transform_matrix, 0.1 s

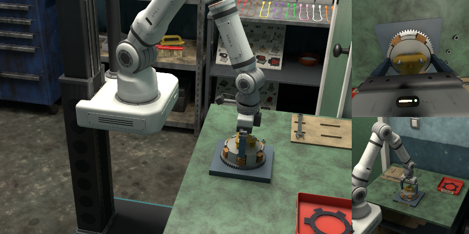R 465 -164 73, -1 0 -100, 0 100 0, 110. Base. Camera 555 -1464 890, -20 85 -49, 97 24 1
matrix: -1.000 -0.005 -0.007 0.465 -0.005 1.000 0.002 -0.164 0.007 0.002 -1.000 0.073; gripper: 0.110
base: 0.000 0.000 0.000

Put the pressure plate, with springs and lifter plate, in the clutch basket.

matrix: -1.000 -0.005 -0.008 0.465 -0.005 1.000 0.002 -0.164 0.008 0.002 -1.000 0.083
